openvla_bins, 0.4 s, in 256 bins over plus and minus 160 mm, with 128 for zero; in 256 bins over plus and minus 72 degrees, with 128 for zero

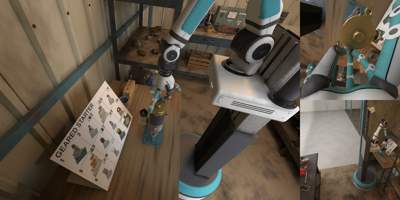R 54 -10 702, -8 71 70, -70 -54 47, 8, tips 0 -9 146, 113 -37 128, 9 8 144, -9 13 146, -110 -36 130. Camera 1498, 8 -71 -70

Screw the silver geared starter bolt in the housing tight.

129 128 128 121 184 184 0 128 126 129 127 128 130 126 129 128 128 128 128 128 128 128
